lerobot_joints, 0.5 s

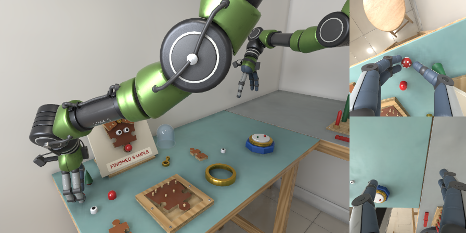R joints 7 29 63 38 -105 73, 616 -221 164, 0 0 -100, 26 -97 0, 126, tips 0 -75 146, 12 74 147, -12 74 147. L joints 45 24 48 41 -60 98, 497 551 32, -2 1 -100, 94 -34 -2, 22, tips 0 19 144, 12 -20 146, -12 -20 146. Torso joints 809. Base. Camera -72 564 439, 81 -46 -36, -51 -86 -4
{"right_j1.pos": 7.2, "right_j2.pos": 28.6, "right_j3.pos": 62.5, "right_j4.pos": 38.2, "right_j5.pos": -104.8, "right_j6.pos": 73.2, "right_grip.pos": 100, "right_thumb_x.pos": 0.0, "right_thumb_y.pos": -74.9, "right_thumb_z.pos": 145.6, "right_index_x.pos": 11.5, "right_index_y.pos": 73.6, "right_index_z.pos": 146.7, "right_middle_x.pos": -11.5, "right_middle_y.pos": 73.6, "right_middle_z.pos": 146.7, "left_j1.pos": 44.8, "left_j2.pos": 23.5, "left_j3.pos": 48.0, "left_j4.pos": 40.8, "left_j5.pos": -59.7, "left_j6.pos": 97.9, "left_grip.pos": 18, "left_thumb_x.pos": 0.0, "left_thumb_y.pos": 19.3, "left_thumb_z.pos": 143.8, "left_index_x.pos": 11.5, "left_index_y.pos": -20.1, "left_index_z.pos": 145.7, "left_middle_x.pos": -11.5, "left_middle_y.pos": -20.1, "left_middle_z.pos": 145.7, "t1.pos": 809.0, "forward.pos": 0.0, "left.pos": 0.0, "turn_left.pos": 0.0}

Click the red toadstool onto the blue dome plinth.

{"right_j1.pos": 7.2, "right_j2.pos": 28.6, "right_j3.pos": 62.5, "right_j4.pos": 38.2, "right_j5.pos": -104.8, "right_j6.pos": 73.2, "right_grip.pos": 100, "right_thumb_x.pos": 0.0, "right_thumb_y.pos": -74.8, "right_thumb_z.pos": 145.6, "right_index_x.pos": 11.5, "right_index_y.pos": 73.6, "right_index_z.pos": 146.8, "right_middle_x.pos": -11.5, "right_middle_y.pos": 73.6, "right_middle_z.pos": 146.8, "left_j1.pos": 44.8, "left_j2.pos": 24.2, "left_j3.pos": 45.6, "left_j4.pos": 41.4, "left_j5.pos": -58.2, "left_j6.pos": 96.5, "left_grip.pos": 21, "left_thumb_x.pos": 0.0, "left_thumb_y.pos": 20.5, "left_thumb_z.pos": 145.5, "left_index_x.pos": 11.5, "left_index_y.pos": -19.9, "left_index_z.pos": 146.6, "left_middle_x.pos": -11.5, "left_middle_y.pos": -19.9, "left_middle_z.pos": 146.6, "t1.pos": 809.0, "forward.pos": 0.3, "left.pos": -0.1, "turn_left.pos": 0.0}
